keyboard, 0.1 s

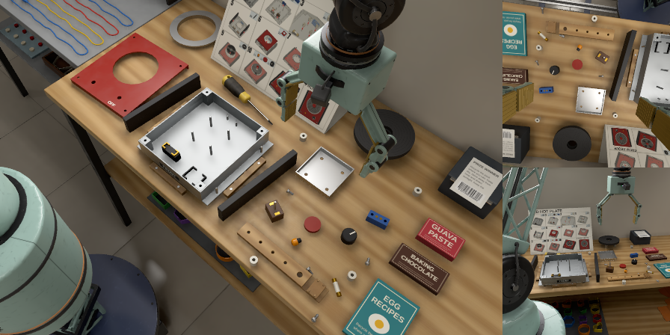R 141 698 511, -1 100 1, -73 -1 68, 176. Base. Camera 947, 0 84 55, 100 0 0

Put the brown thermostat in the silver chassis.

> d6 s18 e1 B 3 5 1.1
